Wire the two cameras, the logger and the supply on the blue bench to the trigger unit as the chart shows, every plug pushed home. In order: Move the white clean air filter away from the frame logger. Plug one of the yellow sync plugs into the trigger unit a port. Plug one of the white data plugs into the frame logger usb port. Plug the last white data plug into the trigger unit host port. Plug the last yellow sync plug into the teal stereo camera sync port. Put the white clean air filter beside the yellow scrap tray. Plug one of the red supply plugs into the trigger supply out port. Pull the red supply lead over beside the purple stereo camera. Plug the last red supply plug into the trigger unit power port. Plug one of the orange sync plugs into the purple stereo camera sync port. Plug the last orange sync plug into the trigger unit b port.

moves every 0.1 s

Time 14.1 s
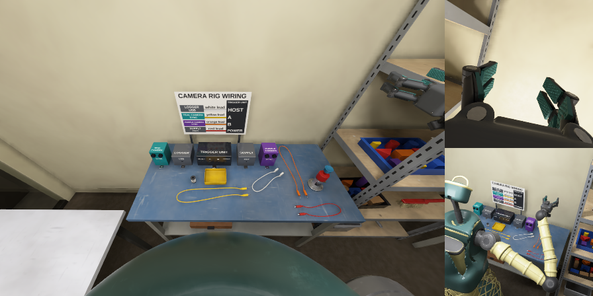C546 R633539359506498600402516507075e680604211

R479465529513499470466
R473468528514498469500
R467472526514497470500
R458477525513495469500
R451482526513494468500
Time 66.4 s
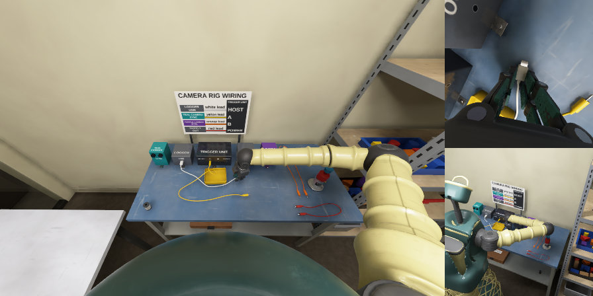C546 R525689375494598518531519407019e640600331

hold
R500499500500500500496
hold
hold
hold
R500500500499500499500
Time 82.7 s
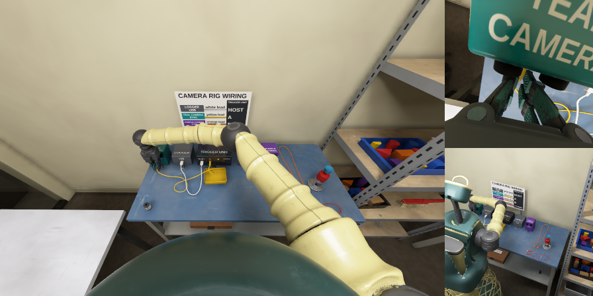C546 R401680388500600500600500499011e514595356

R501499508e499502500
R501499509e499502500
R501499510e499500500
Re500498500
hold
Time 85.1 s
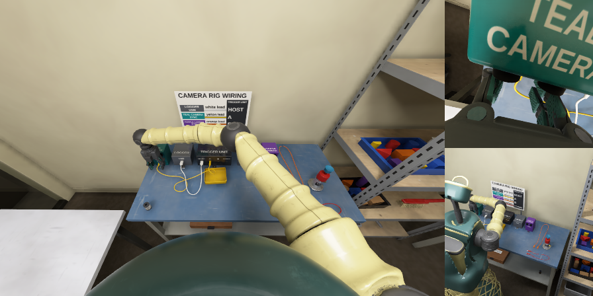C546 R401680389500600501600500500055e514594356

R501485486
R502479477503497503500e518485508
R503480470509490511500e536485513
R504484468514482516500e547487514
R506488471516478515500e544488511
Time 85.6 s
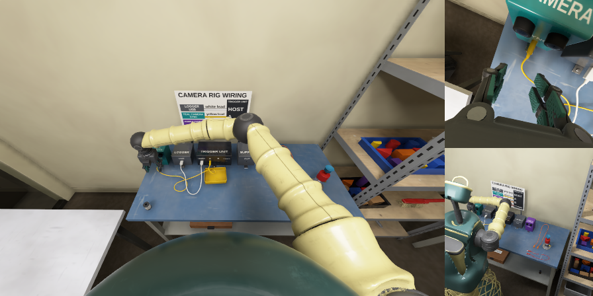C546 R402671377486598513598512515055e528586361

R504492473517476513500e534491507
R503495473518476510500e527488505
R504496472519475506500e516487503
R506497471518474500500e509483502
R506497469515473496500e499477501
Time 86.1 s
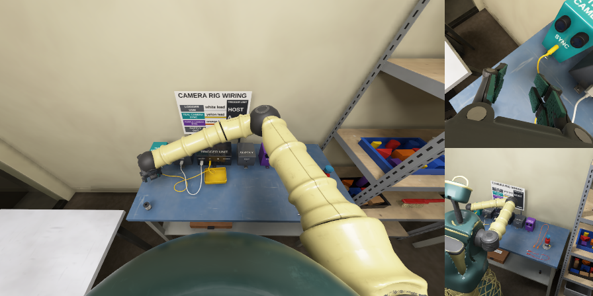C546 R405668362461586532578512561055e539580363

R506500466510471492500
R506502466505470490500e495474499
R507503467500469491500e498478499
R507504466498469495500e504484500
R507505464497468500500e510493501
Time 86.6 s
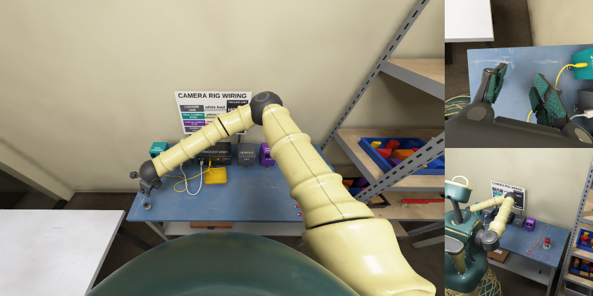C546 R408670344458589518533497594055e538568363

R507508463497472503500
R506509467498482504500
R505508475499492503500
R502505488499497501500
R500501497
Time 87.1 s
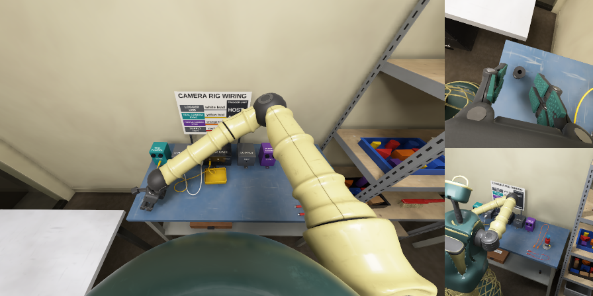C546 R411673329451587502504500600055e542570363

hold
hold
R494511501
R489523501e488521499
R486529501
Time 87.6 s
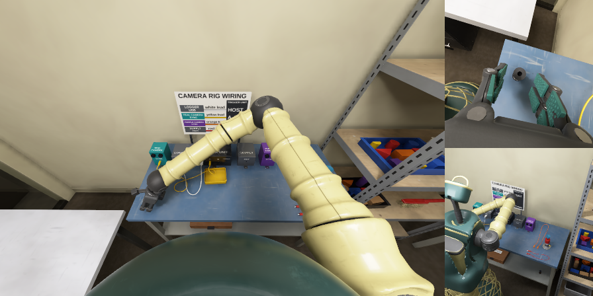C546 R409678329451587502504500600055e539574363

R488526501
R493515500
R498504500
hold
hold
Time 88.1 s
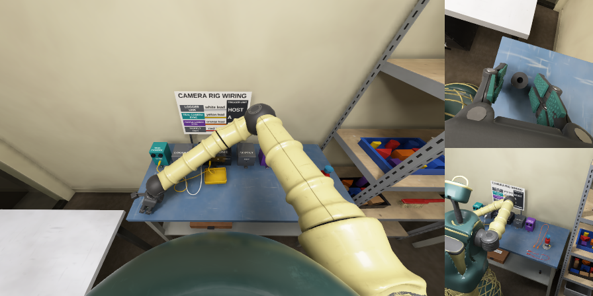C546 R405685330451587502504500600055e535579363

R500500500500500500460
R500500499500500500460
R500500499500500500460
R500500500500500500461
hold
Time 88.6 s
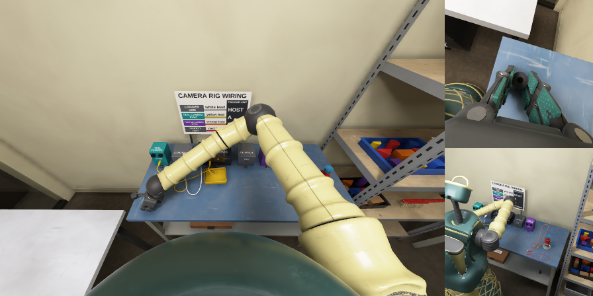C546 R405685329451587502504500600027e535579362

hold
R500497500
R502485502
R507471505501501500500
R521465514506502498500e519468502
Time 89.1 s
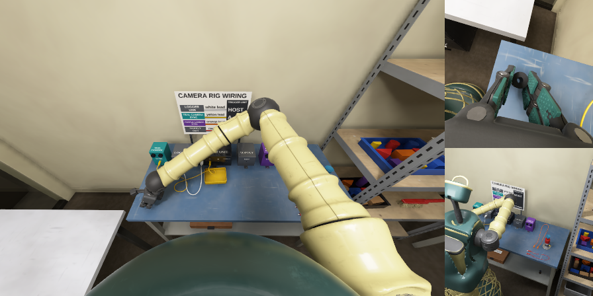C546 R408677331451587504505498600027e537574363

R536468524511503496500e526465501
R545478532516504494500e527466500
R550488535519505492500e521470498
R551495535516505492500e523475498
R551499534509503494500e533481498
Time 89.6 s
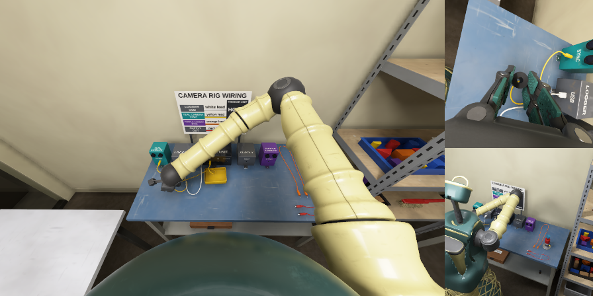C546 R434668349462587531510470595027e552557363

R552504535497500498500e551487497
R550508533487497503500e563492495
R542514528483496506500
R533519521484495507500
R526521517486496507500
